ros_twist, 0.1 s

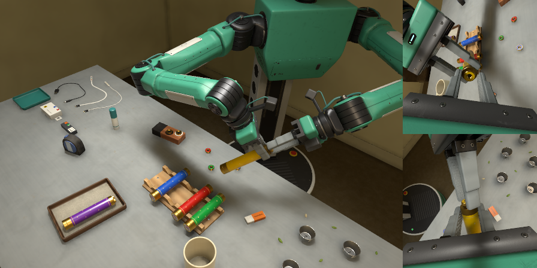R 597 -294 207, 11 56 -82, 98 -18 1, 29. L 601 -268 221, -15 -81 -57, -35 58 -73, 30. Camera 1181 -557 793, -75 11 -65, 14 99 1

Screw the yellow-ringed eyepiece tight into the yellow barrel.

right_twist: {linear: {x: 0.000, y: 0.000, z: 0.000}, angular: {x: 0.00, y: 0.00, z: 0.00}}
right_gripper: {position: 0.000}
left_twist: {linear: {x: -0.005, y: -0.008, z: -0.001}, angular: {x: 0.33, y: 1.43, z: 0.96}}
left_gripper: {position: 0.030}
